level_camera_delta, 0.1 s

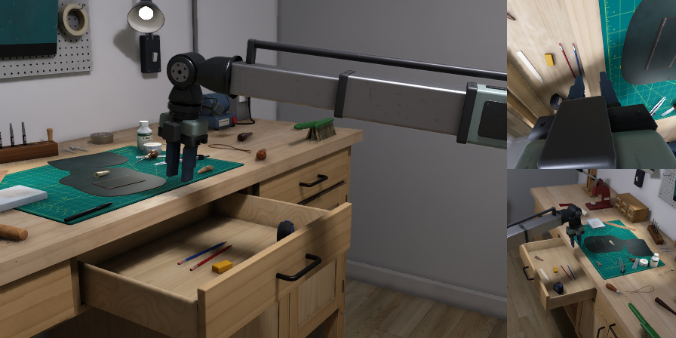R -156 308 1184, -12 99 8, -82 -14 56, 31. Camera 497, 0 25 97, 100 0 0

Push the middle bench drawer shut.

R544507471502500502500
